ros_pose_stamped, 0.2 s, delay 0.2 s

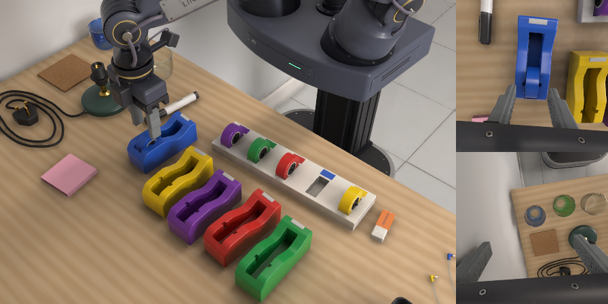R 419 -344 308, 0 0 -100, 0 100 0, 110. L 593 59 92, 0 0 -100, -3 100 0, 42. Camera 929 686 743, -44 -52 -73, -74 67 -3
right_pose: {position: {x: 0.4190, y: -0.3438, z: 0.3077}, orientation: {x: 0.000, y: -1.000, z: 0.000, w: 0.001}}
right_gripper: {position: 0.1100}
left_pose: {position: {x: 0.5932, y: 0.0591, z: 0.0921}, orientation: {x: -0.014, y: 1.000, z: 0.001, w: 0.000}}
left_gripper: {position: 0.0417}

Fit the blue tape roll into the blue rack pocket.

right_pose: {position: {x: 0.4190, y: -0.3436, z: 0.3078}, orientation: {x: 0.000, y: -1.000, z: 0.000, w: 0.000}}
left_pose: {position: {x: 0.5934, y: 0.0596, z: 0.0678}, orientation: {x: -0.014, y: 1.000, z: 0.001, w: 0.001}}
